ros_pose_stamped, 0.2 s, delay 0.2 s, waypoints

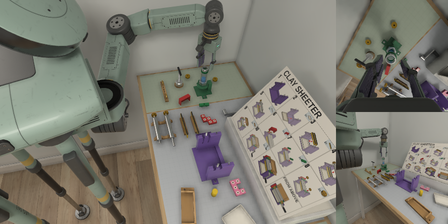R 711 156 179, 0 0 -100, 41 -91 0, 46. Base. Camera 207 -512 877, 26 56 -79, 90 -43 -1
pose: {position: {x: 0.7107, y: 0.1559, z: 0.1794}, orientation: {x: -0.978, y: -0.210, z: 0.001, w: 0.001}}
gripper: {position: 0.0456}
base: {forward: 0.0000, left: 0.0000, turn_left: 0.000}

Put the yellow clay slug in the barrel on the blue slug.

pose: {position: {x: 0.6734, y: 0.0775, z: 0.1955}, orientation: {x: -0.979, y: -0.205, z: 0.000, w: 0.001}}
base: {forward: -0.0007, left: 0.0002, turn_left: 0.000}
